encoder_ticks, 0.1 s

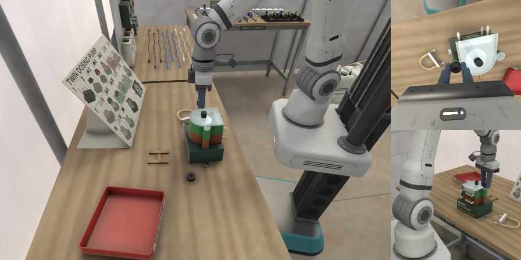R joints -23 12 117 0 51 -169, 459 168 163, 0 0 -100, -20 98 0, 25. Torso joints 484. Base. Camera 388 801 575, 10 -76 -64, -99 -16 3
1788,2184,3376,2047,2631,127,25,484,0,0,2048

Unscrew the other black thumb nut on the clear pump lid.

1788,2184,3376,2047,2631,128,35,484,0,0,2048
